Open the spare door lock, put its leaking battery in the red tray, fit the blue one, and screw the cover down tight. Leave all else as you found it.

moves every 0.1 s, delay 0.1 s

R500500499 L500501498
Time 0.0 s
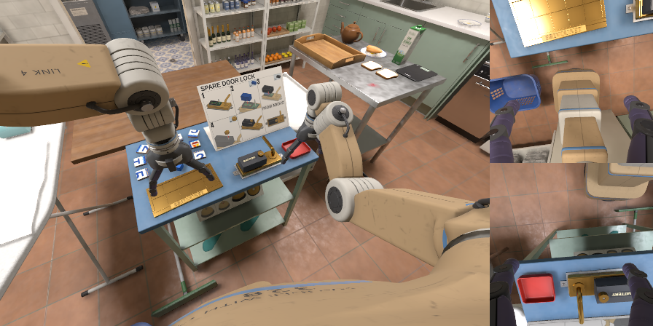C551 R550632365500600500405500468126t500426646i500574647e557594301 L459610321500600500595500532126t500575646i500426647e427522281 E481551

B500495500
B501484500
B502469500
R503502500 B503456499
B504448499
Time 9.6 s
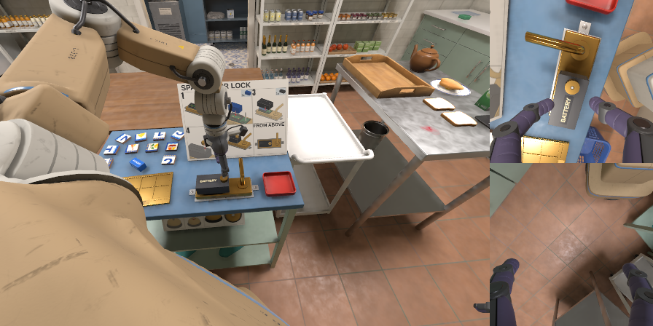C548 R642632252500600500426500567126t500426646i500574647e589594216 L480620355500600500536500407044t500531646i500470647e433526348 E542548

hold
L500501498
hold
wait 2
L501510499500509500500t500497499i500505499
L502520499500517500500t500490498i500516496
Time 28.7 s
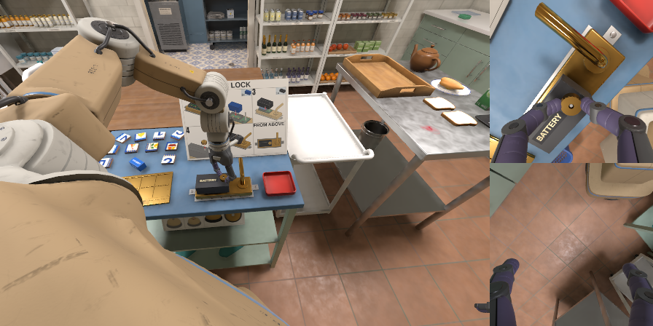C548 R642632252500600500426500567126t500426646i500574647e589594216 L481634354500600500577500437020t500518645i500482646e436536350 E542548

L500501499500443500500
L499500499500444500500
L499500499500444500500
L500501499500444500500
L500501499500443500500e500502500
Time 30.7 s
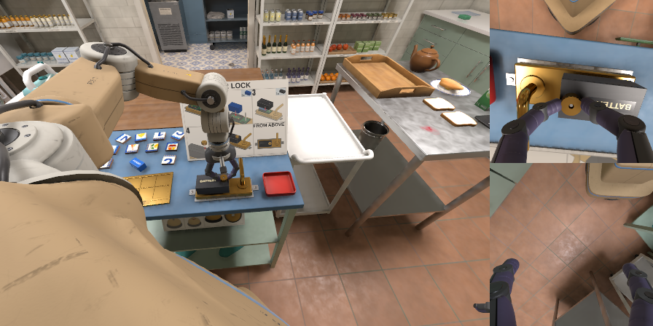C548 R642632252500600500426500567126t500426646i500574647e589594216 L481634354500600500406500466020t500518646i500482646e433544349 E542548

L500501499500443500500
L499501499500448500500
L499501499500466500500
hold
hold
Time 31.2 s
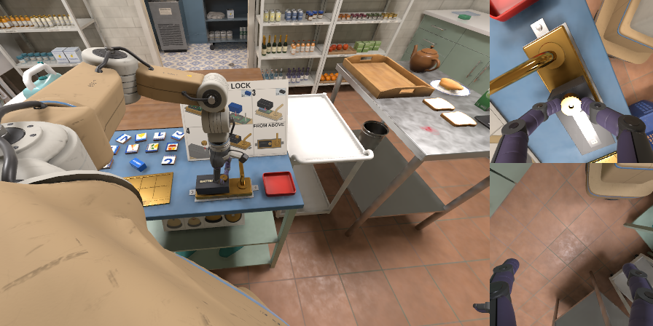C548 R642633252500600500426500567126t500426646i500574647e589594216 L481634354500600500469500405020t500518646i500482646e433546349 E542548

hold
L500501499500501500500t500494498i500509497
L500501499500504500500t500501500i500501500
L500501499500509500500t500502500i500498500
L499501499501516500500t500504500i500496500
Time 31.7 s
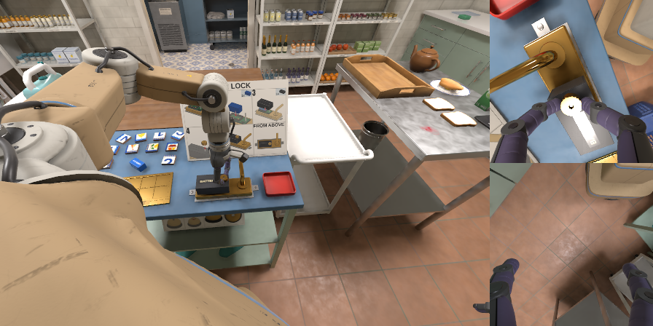C548 R642633252500600500426500567126t500426646i500574647e589594216 L481634354500600500467500406022t500520646i500481646e433546349 E542548

L499501499501532500500
L500500499500546500500t500503500e502494501
L500500499500554500500
L500501499500555500500i500499500
L499501499500556500500t500501500i500499500
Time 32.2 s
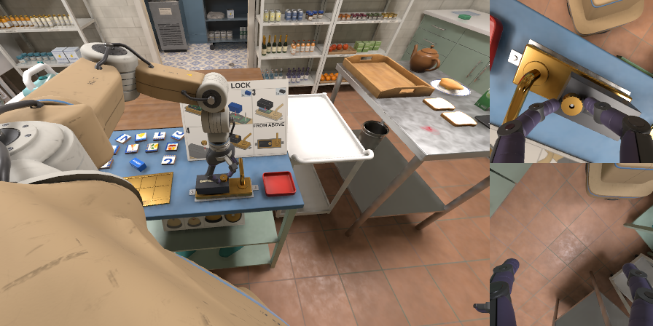C548 R642632252500600500426500567126t500426646i500574647e589594216 L481634354500600500412500452030t500524646i500477646e433544349 E542548

L500500499500555500500i500499500
L500501499500556500500e503494501
L500501499500556500500i500499500
L499500499500556500500
L499501499500555500500
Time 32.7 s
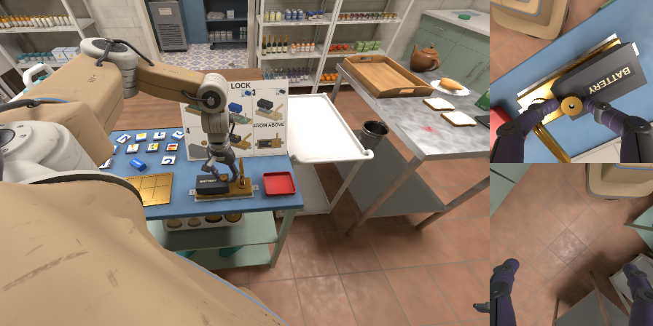C548 R642633252500600500426500567126t500426646i500574647e589594216 L481634354500600500413500550032t500524646i500476646e434542350 E542548

L500501499500555500500
L500501499501555500500
L500501499501555500500t500501500
L499501499500555500500e503494501
L499501499500555500500i500499501
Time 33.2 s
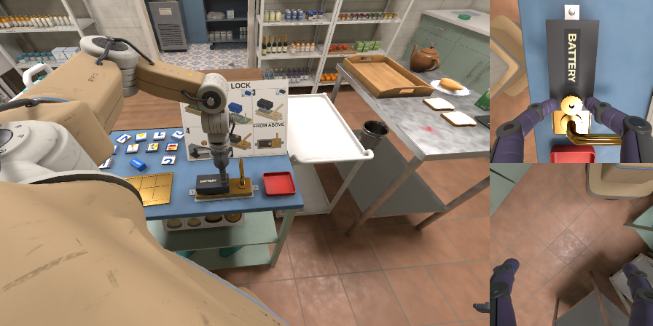C548 R642633252500600500426500567126t500426646i500574647e589594216 L481634354500600500497500600032t500525646i500476646e434541350 E542548

L500501499500554500500
L499501499501554500500
L499501499501556500500
L499501499500556500500e503495501
L500501500500555500500
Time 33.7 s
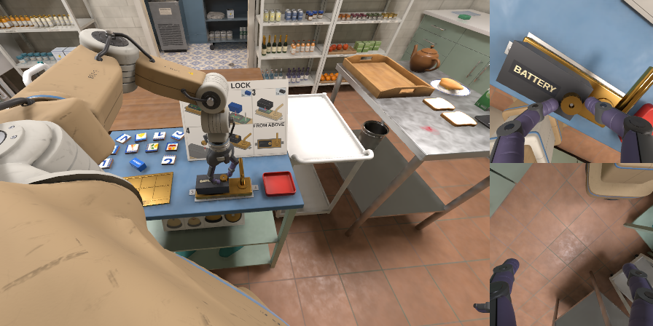C548 R642632252500600500426500567126t500426646i500574647e589594216 L481634354500600500583500555033t500525646i500476647e435539350 E542548

L500501500501555500500
L499501499500555500500
L499501499500555500500
L500501499500556499500i500499500e502493500
L500501499500555499500
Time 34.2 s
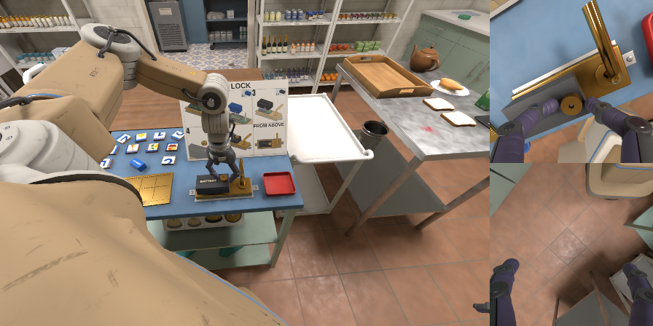C548 R642633252500600500426500567126t500426646i500574647e589594216 L481634354500600500586500449033t500525646i500476647e436536350 E542548

L500501499500555500500
L500501499500555500500
L500501499500552500500
L500501500500532500500
L499501499500512500500
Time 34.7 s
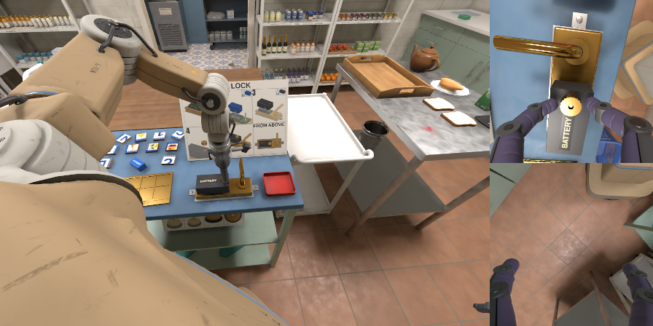C548 R642632252500600500426500567126t500426646i500574647e589594216 L481634354500600500516500401033t500525646i500476646e437534350 E542548

L499501499
hold
L499501499500500500500t500496500i500504500
hold
Lt500496500i500505500
Lt500496500i500505500
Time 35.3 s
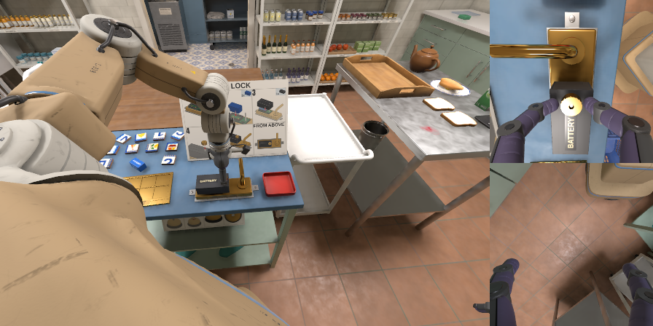C548 R642632252500600500426500567126t500426646i500574647e589594216 L481634354500600500514500401028t500522646i500477646e437534350 E542548

Lt500496500i500504500
Lt500496500i500504500
Lt500499499i500503499
Lt500494498i500511497
Lt500489496i500517493
Lt500487495i500519492
L500501499500496500500t500487495
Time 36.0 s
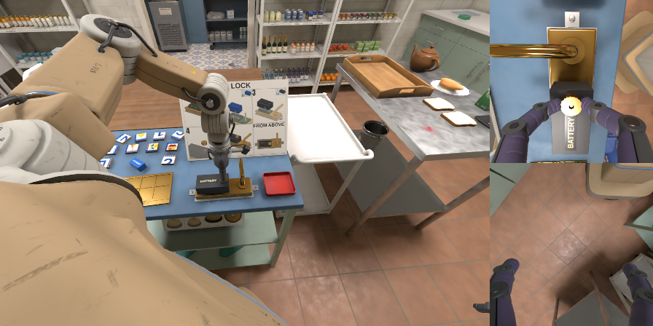C548 R642632252500600500426500567126t500426646i500574647e589594216 L481634354500600500514500401019t500518645i500482646e437534350 E542548

L500501499500477500500
L500501499500456500500e500503500
L500501499500446499500
L500501499500444500500
L500501499500443500500
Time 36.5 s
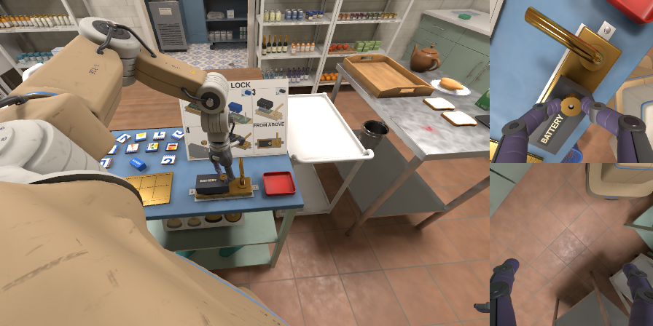C548 R642632252500600500426500567126t500426646i500574647e589594216 L481634354500600500570500429019t500518645i500482646e436535350 E542548

L500501499500443500500e499503500
L500501499500443500500
L500500499500443500500
L500500499500443500500
L500501499500443500500e500503501
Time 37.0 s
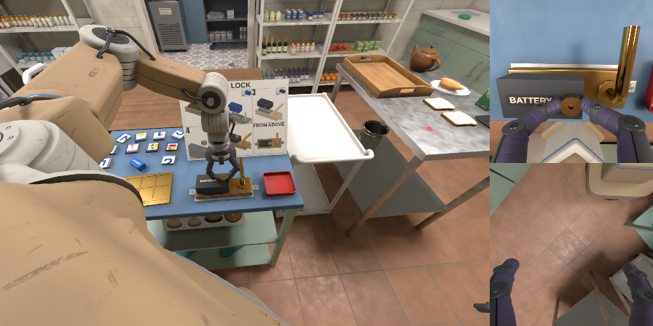C548 R642632252500600500426500567126t500426646i500574647e589594216 L481634354500600500597500525019t500518645i500482646e435538350 E542548

L500501499500444500500
L500500499500444500500
L500500499500443500500
L500501499500444500500e502502501
L500501499500444500500
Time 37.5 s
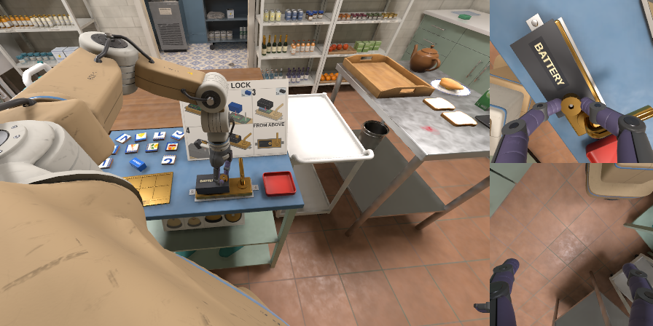C548 R642632252500600500426500567126t500426646i500574647e589594216 L481634354500600500527500596019t500518645i500482646e434540350 E542548

L500500499500443500500
L500500499500444500500
L500501499500444500500
L500501499500444500500
L500500499500442500500e500500500
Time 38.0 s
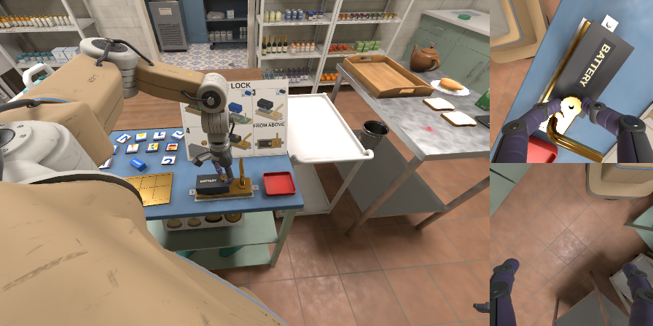C548 R642632252500600500426500567126t500426646i500574647e589594216 L481634354500600500431500572019t500518645i500482646e434542350 E542548

L500500499500443500500
L500501499500444500500
L500501499500444500500
L500500499500443500500
L500500499500443499500
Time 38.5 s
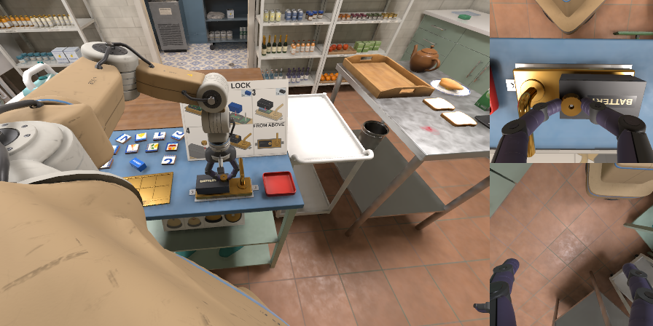C548 R642632252500600500426500567126t500426646i500574647e589594216 L481634354500600500403500475019t500518645i500483646e434544349 E542548

L500501499500444499500e500501500
L500501499500443500500
L500500499500447500500
L500501499500466500500
L500501499500486500500
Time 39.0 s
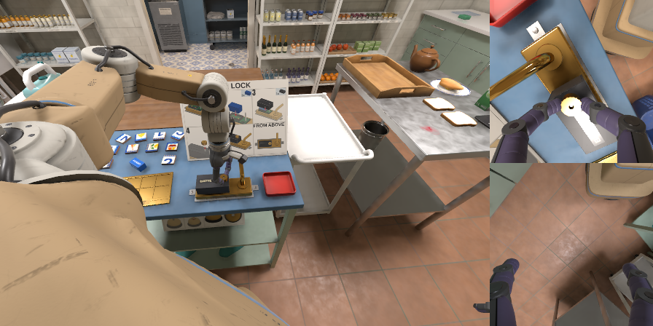C548 R642632252500600500426500567126t500426646i500574647e589594216 L481634354500600500466500406019t500518645i500483646e433545349 E542548

hold
hold
L499501499500502500500t500491497i500514496
L499501499500504500500t500497499i500505499
L500501499500509500500t500501500i500499500
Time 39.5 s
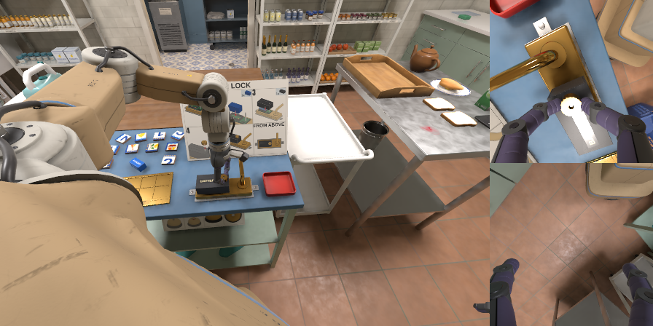C548 R642632252500600500426500567126t500426646i500574647e589594216 L481634354500600500470500405019t500518645i500482646e433545349 E542548

L500501499500516500500t500503500i500497500
L499501499500530500500t500504500i500496500
L499501499500542500500
L499501499500547500500e502495501
L500501499500548500500i500498500
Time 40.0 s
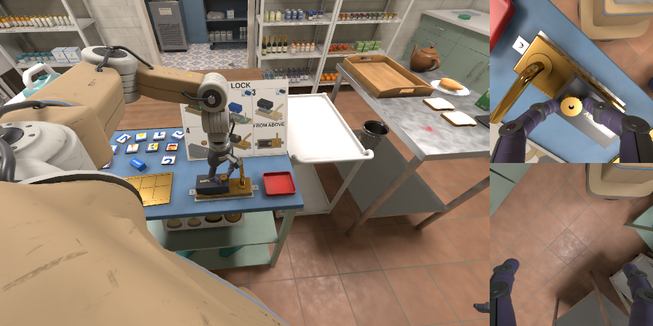C548 R642632252500600500426500567126t500426646i500574647e589594216 L481634354500600500427499432027t500523646i500479646e433545349 E542548

L500500499500548499500
L500500499500549500500
L500501499501549500500t500501500
L500501499501549500500i500499500
L499501499500550500500t500502500e503494501
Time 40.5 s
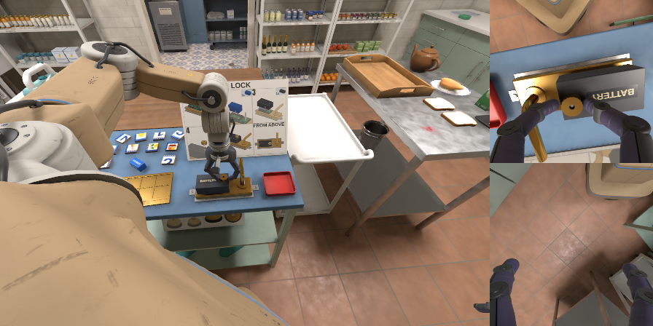C548 R642632252500600500426500567126t500426646i500574647e589594216 L481634354500600500401500514030t500523645i500477646e434543349 E542548

L499501499500549500500
L500500500500549500500
L499501499500549500500
L499501499500549500500
L499501499500546500500
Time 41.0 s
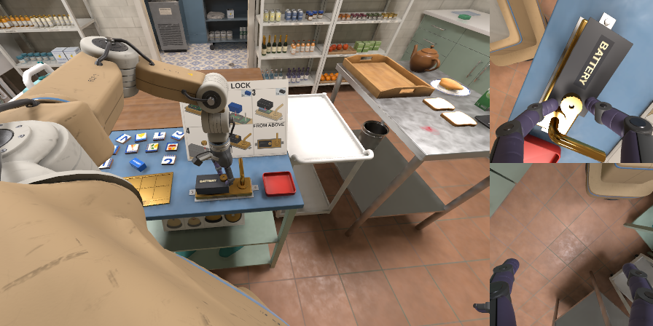C548 R642632252500600500426500567126t500426646i500574647e589594216 L481634354500600500450500587032t500525645i500476646e434542350 E542548

L500501499500528500500t500500501i500499501
L500501499500510500500
hold
hold
Lt500495500i500505500
hold
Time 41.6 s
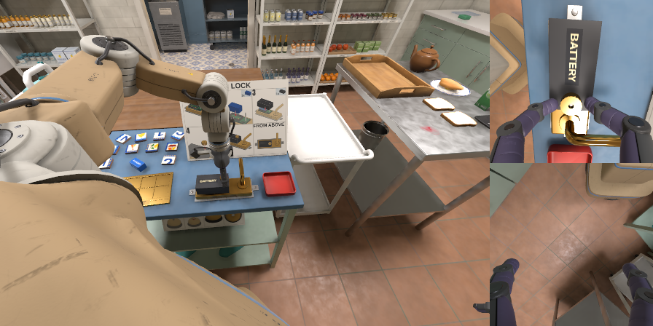C548 R642632252500600500426500567126t500426646i500574647e589594216 L481634355500600500483500598032t500524646i500476647e434541350 E542548

L499501498t500495500i500505500
Lt500495500i500505500
Lt500497500i500505500
L499502499500500500500t500499500i500501500
Lt500495498i500507498
Lt500491496i500512495
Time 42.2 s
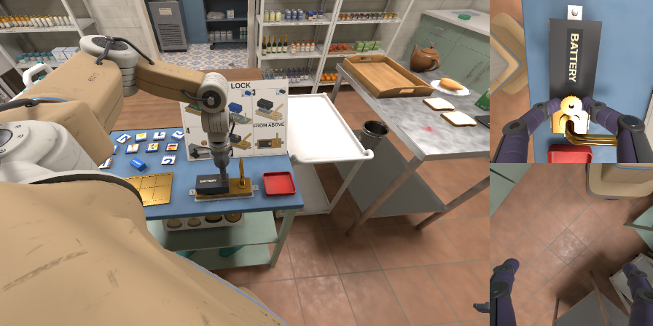C548 R642632252500600500426500567126t500426646i500574647e589594216 L481634354500600500483500599022t500519647i500481647e434541350 E542548

L499502499500496500500t500488495i500517493
L499501498500479500500
L499501498500460500500e500500500
L499501499500450500500
L499501499500448500500
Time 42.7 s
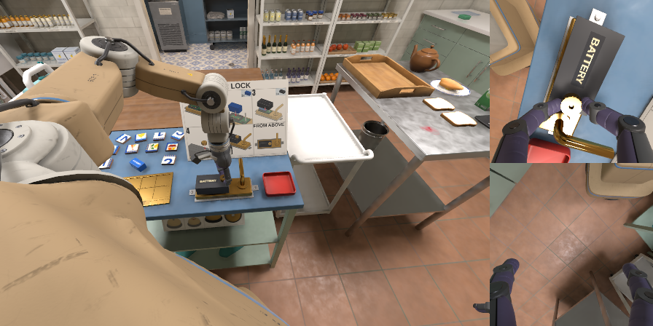C548 R642633252500600500426500567126t500426646i500574647e589594216 L481635354500600500446500584019t500518646i500483646e434542349 E542548

L499501499500448500500
L500501498500448500500
L500501498500448500500e500501500
L500501499500449500500
L500501499500449500500
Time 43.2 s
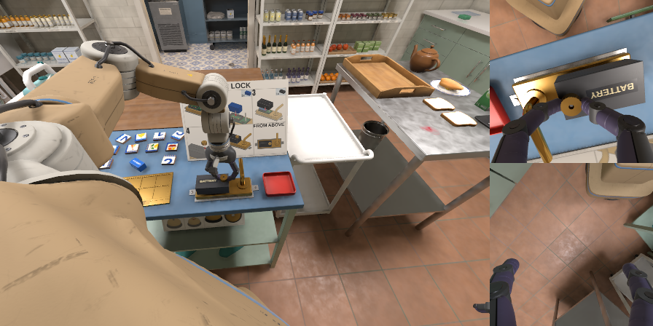C548 R642632252500600500426500567126t500426646i500574647e589594216 L481634354500600500400500504019t500518646i500483646e434543349 E542548

L500501498500449499500
L500501498500447499500
L500501499500448500500
L500501499500448500500e500499500
L500500499500453500500
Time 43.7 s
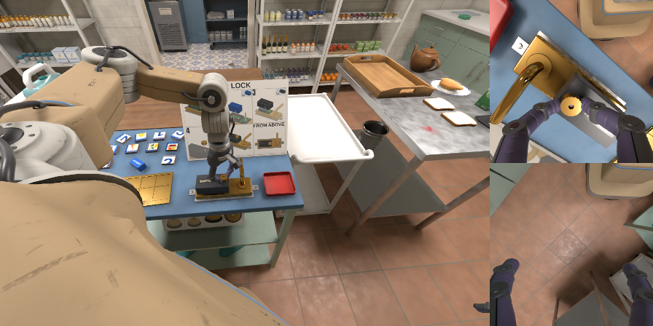C548 R642632252500600500426500567126t500426646i500574647e589594216 L481634354500600500439500421019t500518645i500483646e433545349 E542548

L500499499500470500500
L500498499500488500500
hold
hold
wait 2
L500500499500502499500t500492498i500512496
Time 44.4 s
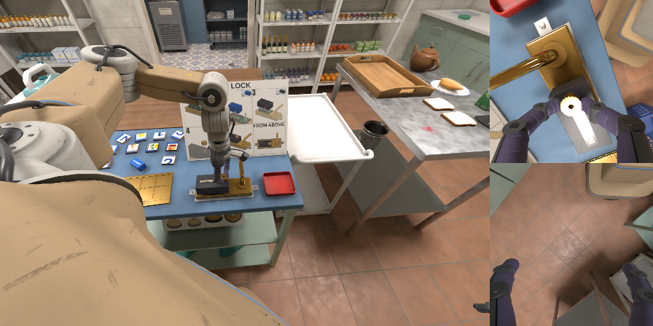C548 R642632252500600500426500567126t500426646i500574647e589594216 L481634354500600500471500404019t500518645i500483646e433545349 E542548

L500500499500504499500t500497499i500504499
L499500499500509500500t500501500i500499500
L499501499500516500500t500503500i500497500
L500501499500529500500t500505500i500495500e503495501
L500501499501541500500
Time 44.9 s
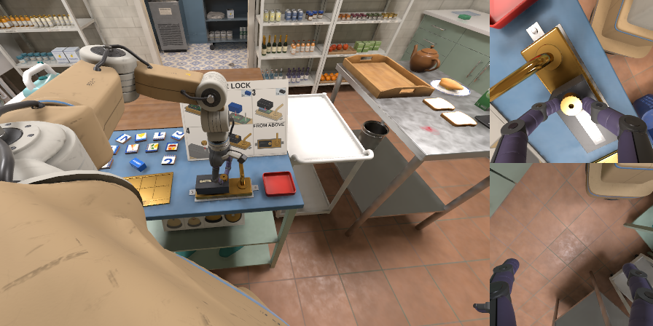C548 R642632252500600500426500567126t500426646i500574647e589594216 L481634354500600499453500412024t500521646i500480646e433545349 E542548

L500501499501546500500e503494501
L499501499500547500500i500498500
L500501498500548500500t500501500
L499501499500548500500
L499501499500548500500e503496501
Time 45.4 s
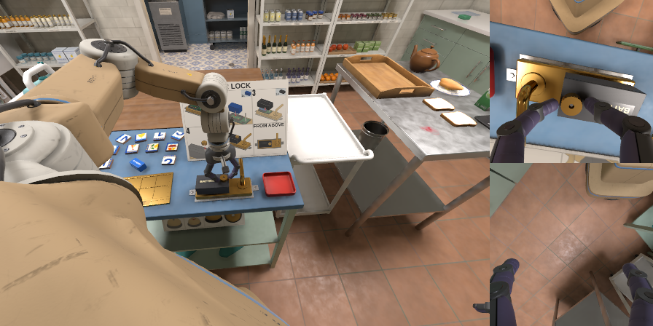C548 R642633252500600500426500567126t500426646i500574647e589594216 L481634354500600500403500477032t500524646i500476647e433542349 E542548

L500501499500547500500
L500501499500547500500
L499502499501548500500
L499502499501547500500
L500501499500545500500e503496501
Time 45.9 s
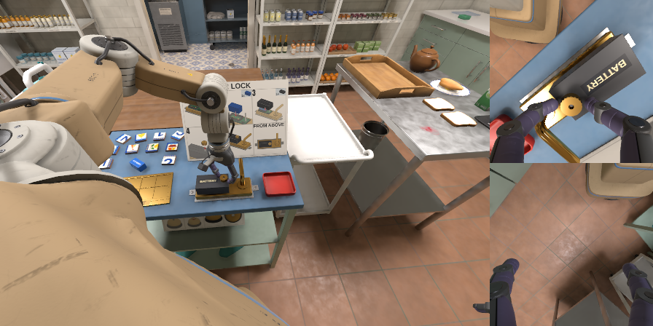C548 R642633252500600500426500567126t500426646i500574647e589594216 L481634354500600500420500560033t500524646i500475647e434541350 E542548

L499501499500529501500
L499501499
Lt500501500
L499501499500500500500
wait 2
Lt500495500i500504500
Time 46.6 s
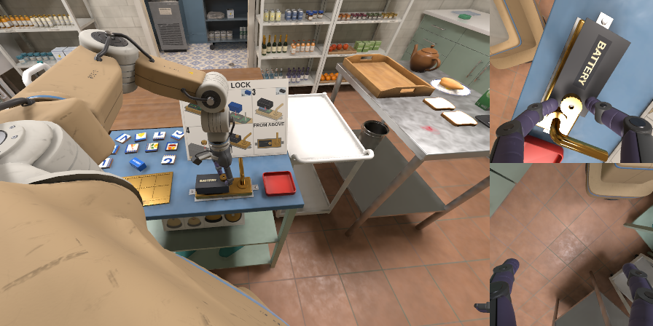C548 R642632252500600500426500567126t500426646i500574647e589594216 L481634354500600500446500584033t500525646i500476646e435539350 E542548

hold
Li500504500
Lt500495500i500504500
Li500504500
Lt500495500i500504500
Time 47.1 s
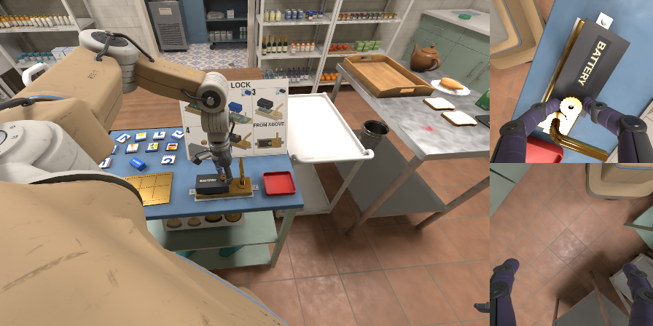C548 R642632252500600500426500567126t500426646i500574647e589594216 L481634354500600500445500584023t500519646i500480646e435539350 E542548

Lt500498499i500503499
Lt500494498i500509497
Lt500490496i500515494
Lt500489496i500516494
L500501499500496500500t500489496
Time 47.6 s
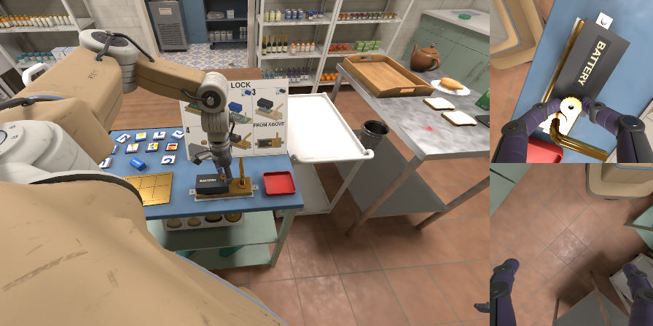C548 R642632252500600500426500567126t500426646i500574647e589594216 L481634354500600500445500584020t500518646i500482646e435539350 E542548

L500501499500479500500
L500501499500460500500
L500501499500451499500
L499501499500449499500e499501500
L499501499500449500500
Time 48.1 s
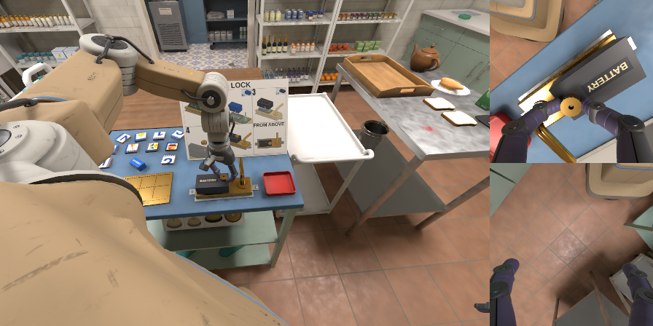C548 R642632252500600500426500567126t500426646i500574647e589594216 L481634354500600500405500531019t500518646i500482646e434541350 E542548

L500501499500449500500
L500501498500449500500
L500501499500448499500
L499501499500449499500
L499501499500449500500e500501500
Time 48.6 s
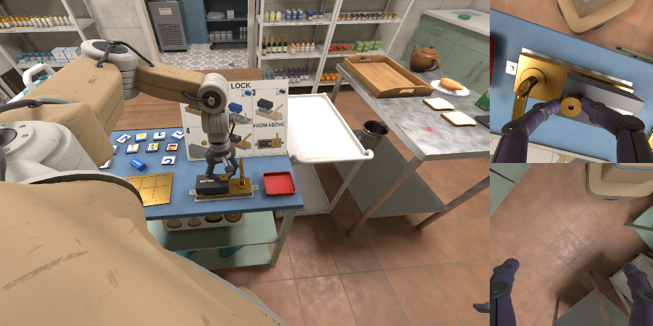C548 R642633252500600500426500567126t500426646i500574647e589594216 L481634354500600500414500449019t500518646i500482646e434543349 E542548

L500501499500449500500
L500501499500453500500
L499499499500469500500
L500498499
hold
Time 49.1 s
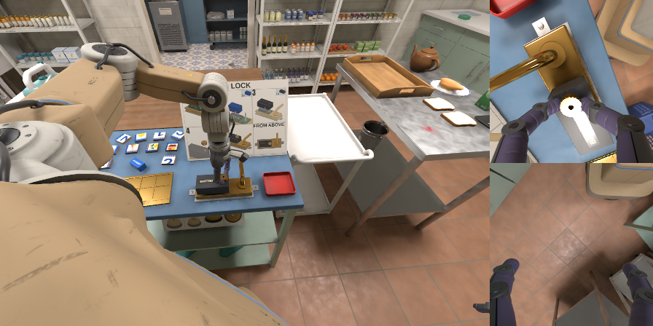C548 R642632252500600500426500567126t500426646i500574647e589594216 L481634354500600500471499404019t500518646i500482646e433544349 E542548

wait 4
L500500499
hold
hold
L500497499
L500495499t500490497i500514496
L499493499t500491497i500513496
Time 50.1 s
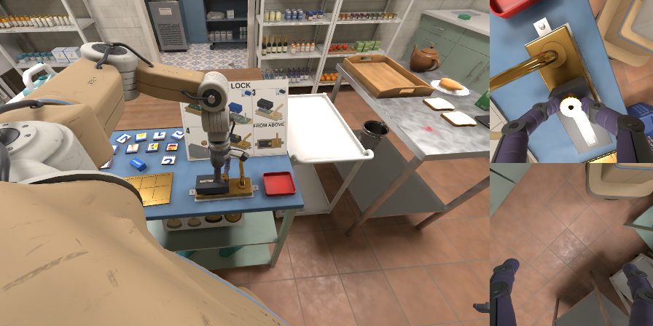C548 R642632252500600500426500567126t500426646i500574647e589594216 L481633354500600500470500404019t500518646i500482646e433544349 E542548

L499491499500501500500
L496485501500508500500e495486499
L492481503500519500500e493479499
L486487505500532500500e490481497
L481496507500543500500
